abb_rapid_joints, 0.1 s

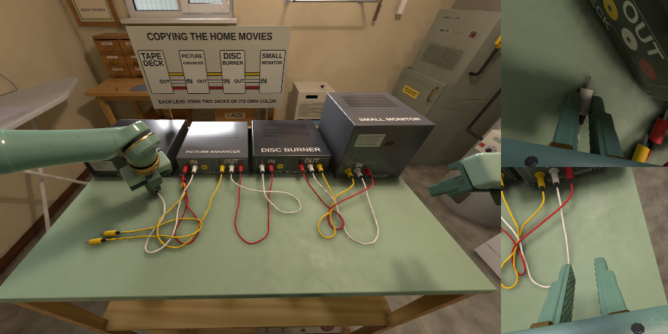R joints 136 90 -109 134 113 -100 75, 427 -378 174, 45 -1 -89, 0 -100 1, 22. L joints 108 44 -113 96 -131 88 -106, 573 293 21, 22 22 -95, 69 -72 -1, 11. Torso joints 270. Base. Head 0 41. Camera 179 0 452, 75 0 -66, 0 -100 0
T_ROB_R: MoveAbsJ [135.6,89.8,-109.1,133.5,113.0,-99.7,74.5], vmax, fine, tool0;
T_ROB_R: g_MoveTo 22.3;
T_ROB_L: MoveAbsJ [107.6,43.8,-112.9,95.6,-131.5,88.5,-106.3], vmax, fine, tool0;
T_ROB_L: g_MoveTo 11.3;
Set_torso [269.7];
Set_base [0.0,0.0,0.0];
Set_head [0.0,41.4];

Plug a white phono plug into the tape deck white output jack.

T_ROB_L: MoveAbsJ [109.5,44.8,-113.0,96.7,-131.1,88.7,-109.1], vmax, fine, tool0;
T_ROB_L: g_MoveTo 0.0;
